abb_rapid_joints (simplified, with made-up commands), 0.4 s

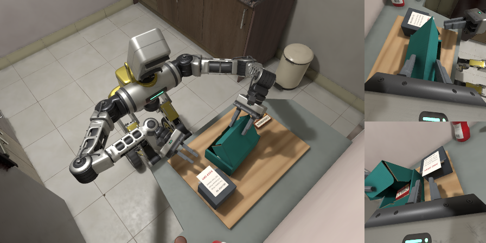R joints 105 46 -91 139 -150 75 112, 460 -72 99, 92 30 -26, 18 -90 -40, 20. L joints 99 40 -59 81 -67 90 -33, 497 125 167, 16 -65 -74, -99 -14 -9, 49. Torso joints 95. Base. Camera 779 -350 1025, -44 32 -84, 62 78 -3
T_ROB_R: MoveAbsJ [104.8,46.0,-90.6,139.0,-150.3,75.0,111.6], v10, fine, tool0;
T_ROB_R: g_MoveTo 19.9;
T_ROB_L: MoveAbsJ [99.1,40.4,-59.2,80.9,-66.5,90.1,-33.2], v10, fine, tool0;
T_ROB_L: g_MoveTo 48.7;
Set_torso [95.0];
Set_base [0.0,0.0,0.0];

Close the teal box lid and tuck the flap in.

T_ROB_R: MoveAbsJ [97.5,57.4,-85.4,140.1,-150.3,58.7,118.8], v150, fine, tool0;
T_ROB_L: MoveAbsJ [93.7,50.3,-58.1,103.3,-77.2,76.8,-33.0], v300, fine, tool0;
T_ROB_L: g_MoveTo 48.1;
